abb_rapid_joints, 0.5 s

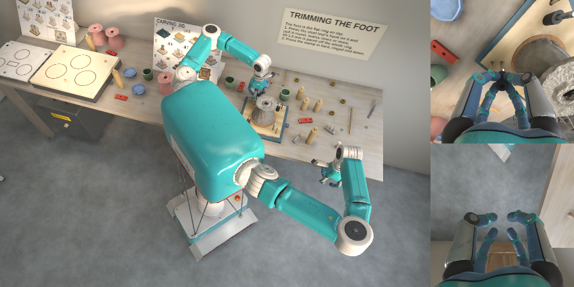R joints 63 94 -56 127 99 -85 53, 351 -373 189, 0 0 -100, 100 -7 0, 27, tips 0 -20 123, 21 0 123, 0 20 123, -20 0 123. L joints 76 57 -72 113 -94 86 22, 420 205 119, 0 1 -100, 65 -76 -1, 14, tips 0 13 122, 13 0 123, 0 -14 122, -14 0 123. Torso joints 398. Base. Camera -294 -520 1256, 28 44 -86, 84 -54 0
T_ROB_R: MoveAbsJ [63.1,94.0,-55.9,127.3,99.2,-85.2,53.4], vmax, fine, tool0;
T_ROB_R: g_MoveTo 27.2;
T_ROB_R: Set_thumb [0.0,-20.3,122.6];
T_ROB_R: Set_index [20.6,0.0,123.1];
T_ROB_R: Set_middle [0.0,20.3,123.0];
T_ROB_R: Set_ring [-20.2,0.0,122.9];
T_ROB_L: MoveAbsJ [75.8,57.2,-72.1,113.1,-93.6,85.6,21.7], vmax, fine, tool0;
T_ROB_L: g_MoveTo 13.7;
T_ROB_L: Set_thumb [0.0,12.9,122.4];
T_ROB_L: Set_index [13.2,0.0,122.9];
T_ROB_L: Set_middle [0.0,-14.2,122.4];
T_ROB_L: Set_ring [-13.8,0.0,122.5];
Set_torso [397.9];
Set_base [0.0,0.0,0.0];

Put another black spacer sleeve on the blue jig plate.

T_ROB_R: g_MoveTo 27.4;
T_ROB_R: Set_thumb [0.0,-20.1,122.6];
T_ROB_R: Set_index [20.1,0.0,123.0];
T_ROB_R: Set_middle [0.0,20.0,123.0];
T_ROB_R: Set_ring [-19.9,0.0,122.9];
T_ROB_L: MoveAbsJ [71.6,55.0,-74.8,111.6,-99.1,82.1,21.7], vmax, fine, tool0;
T_ROB_L: g_MoveTo 0.0;
T_ROB_L: Set_thumb [0.0,5.0,118.1];
T_ROB_L: Set_index [0.5,0.0,115.6];
T_ROB_L: Set_middle [-1.0,-2.2,116.4];
T_ROB_L: Set_ring [-1.8,0.0,116.2];
